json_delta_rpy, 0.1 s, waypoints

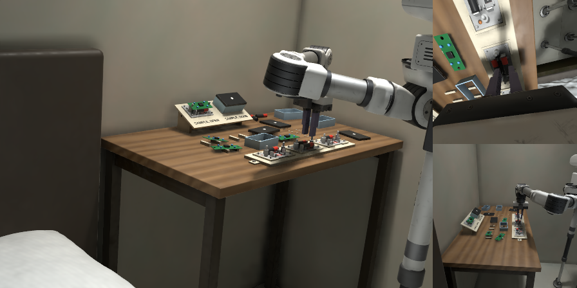R 595 -43 68, 0 1 -100, -100 4 1, 17. Base. Camera -402 1391 480, 67 -70 -27, -70 -71 9

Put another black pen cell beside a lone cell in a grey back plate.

{"arm": {"position": {"x": 99.3, "y": -84.5, "z": 10.0}, "rotation": {"roll": -0.8, "pitch": 0.1, "yaw": -42.7}, "grip": 0.16}}
